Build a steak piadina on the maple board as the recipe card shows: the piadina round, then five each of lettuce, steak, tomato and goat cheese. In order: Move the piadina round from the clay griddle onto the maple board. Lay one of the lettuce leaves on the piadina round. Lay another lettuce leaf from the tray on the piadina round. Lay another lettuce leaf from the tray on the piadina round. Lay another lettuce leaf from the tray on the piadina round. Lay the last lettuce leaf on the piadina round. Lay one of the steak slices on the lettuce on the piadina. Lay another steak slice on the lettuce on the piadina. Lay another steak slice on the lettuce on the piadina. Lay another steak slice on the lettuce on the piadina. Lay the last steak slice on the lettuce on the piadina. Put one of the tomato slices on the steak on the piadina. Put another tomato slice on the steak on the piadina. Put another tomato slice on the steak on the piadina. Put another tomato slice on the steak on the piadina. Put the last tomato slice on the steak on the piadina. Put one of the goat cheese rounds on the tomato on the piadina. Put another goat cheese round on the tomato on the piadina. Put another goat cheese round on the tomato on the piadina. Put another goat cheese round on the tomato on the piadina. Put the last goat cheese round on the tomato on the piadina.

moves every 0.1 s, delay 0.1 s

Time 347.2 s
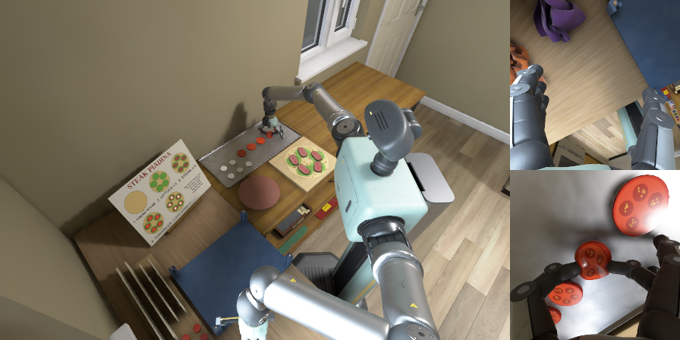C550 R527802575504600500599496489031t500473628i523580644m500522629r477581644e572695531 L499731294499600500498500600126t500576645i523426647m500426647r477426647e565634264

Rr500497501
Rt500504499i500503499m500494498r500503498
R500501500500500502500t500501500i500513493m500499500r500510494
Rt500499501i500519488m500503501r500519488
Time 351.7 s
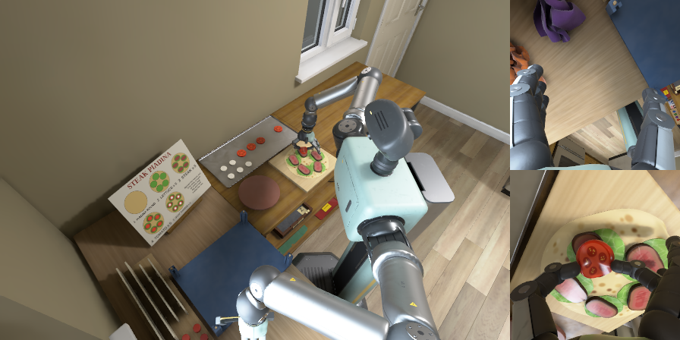C550 R573793533500600500599500489037t500473629i523591637m500527630r477592637e629672524 L499730294499600500498500600126t500576645i523426647m500426647r477426647e564634264

R500501500t500497502i500504498m500502502r500505497
R501502500t500492504i500508494m500507504r500508495
R501502499t500491504m500508505r500509493
R501501499i500509492
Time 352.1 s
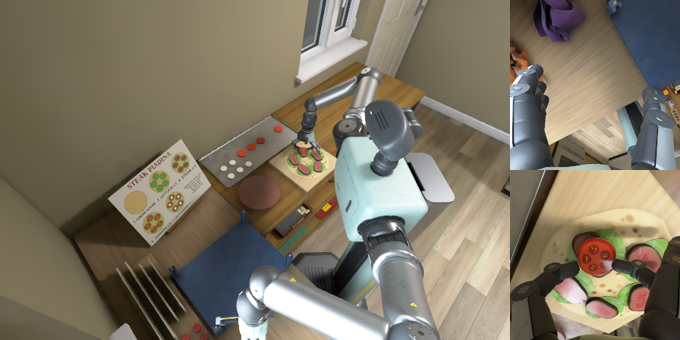C550 R573793533500600500599500489042t500470631i523595636m500530633r477596634e629673525 L499731294499600500498500600126t500576645i523426647m500426647r477426647e564634264

R501501499t500496501i500508493
R501501500m500501500
hold
R501497499i500501499
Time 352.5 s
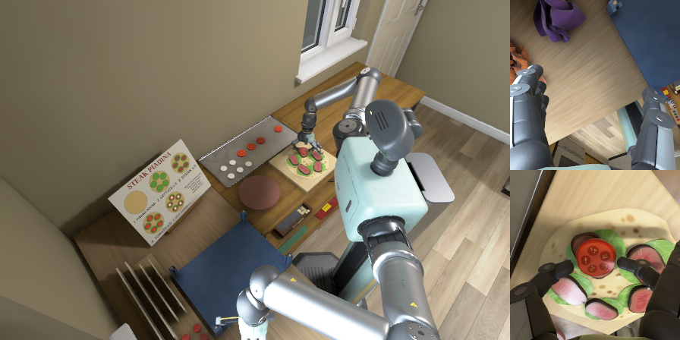C550 R573794533500600500599500489055t500463634i523602630m500536636r477603629e628673525 L499730294499600500498500600126t500576645i523426647m500426647r477426647e564634264

R501493499t500499500
R501490499
R501489499
R501491500i500502498
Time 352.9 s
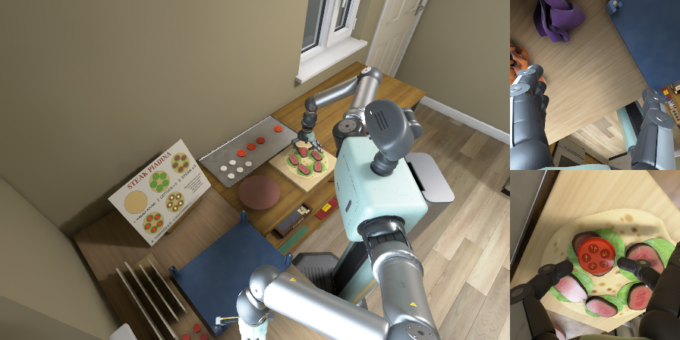C550 R573792533500600500599500489055t500463634i523601630m500536636r477603629e629672524 L499730294499600500498500600126t500576645i523426647m500426647r477426647e564634264

R501495500
hold
hold
R498494503500501500500
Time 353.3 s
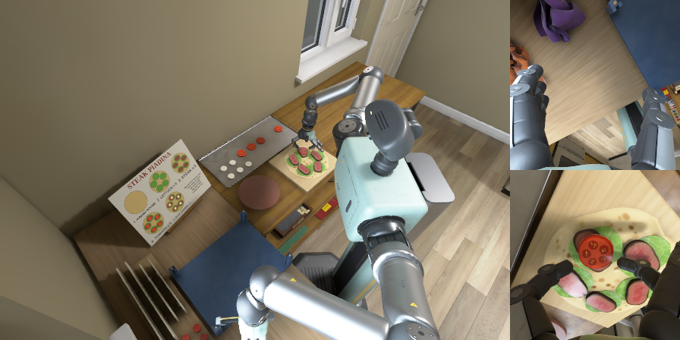C550 R573790533500600500599500489056t500462634i523601631m500536636r477603629e630671524 L499730294499600500498500600126t500576645i523426647m500426647r477426647e564634264

R495488508500503500500e500502500
R489489519500506500500e496504503
R484493529500508500500e485506508
R479496537500510500500e478508511
